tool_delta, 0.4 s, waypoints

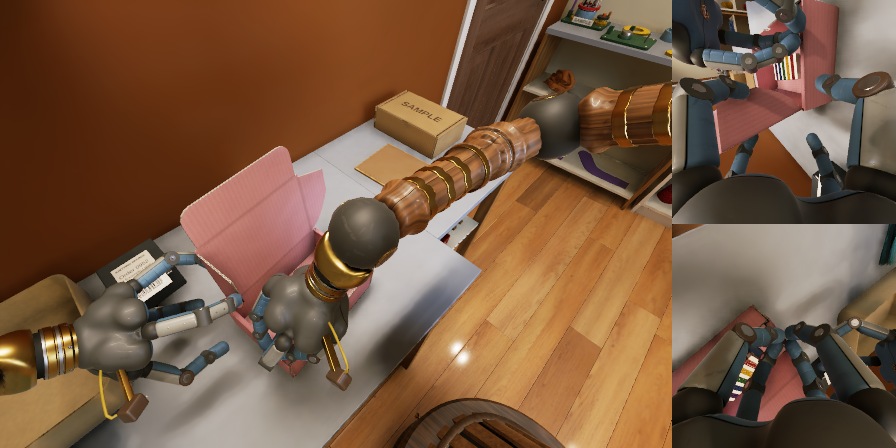R -106 523 169, -48 86 -17, -81 -36 46, 7, tips 0 -11 176, 15 0 179, 0 15 179, -15 0 179. L -211 484 222, 66 54 53, 15 59 -79, 118, tips 0 70 179, 66 -10 176, 8 -68 178, -69 0 179. Base. Camera 623, -1 77 64, 100 1 0

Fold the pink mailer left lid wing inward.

R496494515501499500539t500460514i500500500m500500500r500500500 L500499498501501501505t500500500i496494500m516496499r499500500 B500500500
